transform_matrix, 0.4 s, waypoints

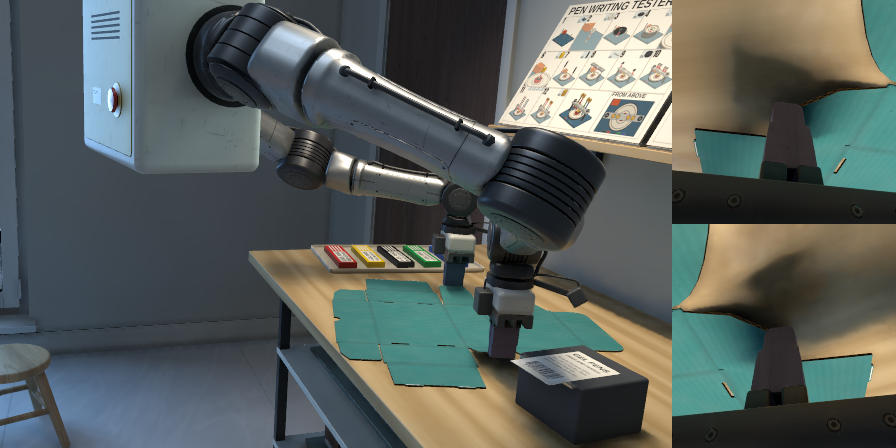R 418 -330 32, 0 0 -100, -50 -87 0, 0. L 599 -11 31, 0 1 -100, -49 -87 -1, 0. Base. Camera -350 -1036 422, 53 82 -21, 85 -53 6
right matrix: 0.868 -0.496 -0.001 0.418 -0.496 -0.868 -0.004 -0.330 0.002 0.004 -1.000 0.032; gripper: 0.000
left matrix: 0.869 -0.494 0.000 0.599 -0.494 -0.869 0.008 -0.011 -0.004 -0.007 -1.000 0.031; gripper: 0.000
base: 0.000 0.000 0.000

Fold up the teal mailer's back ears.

right matrix: 0.866 -0.500 0.032 0.422 -0.501 -0.864 0.051 -0.322 0.002 -0.060 -0.998 0.049
left matrix: 0.867 -0.497 -0.031 0.596 -0.498 -0.865 -0.054 -0.020 0.000 0.063 -0.998 0.048
